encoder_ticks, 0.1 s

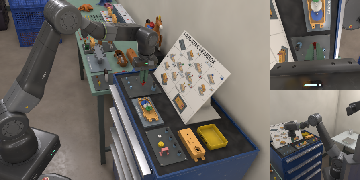R joints -55 44 60 0 76 110, 462 454 104, 0 0 -100, -82 -57 0, 7. Torso joints 499. Base. Camera 658 -455 771, -20 76 -62, 95 29 6
1426,2548,2729,2048,2912,3296,7,499,0,0,2048

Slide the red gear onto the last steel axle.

1476,2528,2763,2047,2900,3246,0,499,0,0,2048
